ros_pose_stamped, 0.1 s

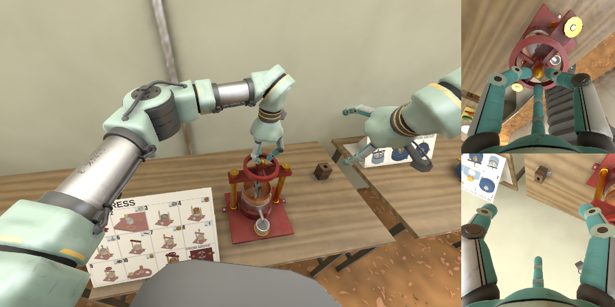R 514 -306 438, 65 -12 -75, 7 99 -11, 140, tips 0 -78 147, 68 39 147, -68 39 147. L 541 -56 316, 0 0 -100, -9 -100 0, 27, tips 0 21 146, 19 -10 146, -19 -11 147. Base. Head 6 44. Camera 109 5 738, 72 7 -70, 10 -100 0
right_pose: {position: {x: 0.5144, y: -0.3065, z: 0.4379}, orientation: {x: 0.014, y: 0.935, z: -0.061, w: 0.348}}
right_gripper: {position: 0.1404}
right_thumb: {thumb_x: 0.0000, thumb_y: -0.0783, thumb_z: 0.1468}
right_index: {index_x: 0.0676, index_y: 0.0387, index_z: 0.1468}
right_middle: {middle_x: -0.0678, middle_y: 0.0394, middle_z: 0.1469}
left_pose: {position: {x: 0.5413, y: -0.0562, z: 0.3157}, orientation: {x: -0.999, y: 0.043, z: 0.000, w: 0.001}}
left_gripper: {position: 0.0274}
left_thumb: {thumb_x: 0.0000, thumb_y: 0.0214, thumb_z: 0.1463}
left_index: {index_x: 0.0190, index_y: -0.0104, index_z: 0.1462}
left_middle: {middle_x: -0.0192, middle_y: -0.0108, middle_z: 0.1466}
base: {forward: 0.0000, left: 0.0000, turn_left: 0.000}
head: {pan: 0.099, tilt: 0.764}

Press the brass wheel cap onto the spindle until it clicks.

right_pose: {position: {x: 0.5145, y: -0.3064, z: 0.4379}, orientation: {x: 0.014, y: 0.935, z: -0.062, w: 0.348}}
right_gripper: {position: 0.1401}
right_thumb: {thumb_x: 0.0000, thumb_y: -0.0788, thumb_z: 0.1469}
right_index: {index_x: 0.0676, index_y: 0.0385, index_z: 0.1469}
right_middle: {middle_x: -0.0677, middle_y: 0.0392, middle_z: 0.1469}
left_pose: {position: {x: 0.5413, y: -0.0562, z: 0.3228}, orientation: {x: -0.999, y: 0.043, z: -0.003, w: -0.001}}
left_gripper: {position: 0.0276}
left_thumb: {thumb_x: 0.0000, thumb_y: 0.0212, thumb_z: 0.1463}
left_index: {index_x: 0.0189, index_y: -0.0113, index_z: 0.1461}
left_middle: {middle_x: -0.0186, middle_y: -0.0105, middle_z: 0.1458}
base: {forward: 0.0000, left: 0.0001, turn_left: 0.000}
head: {pan: 0.098, tilt: 0.764}
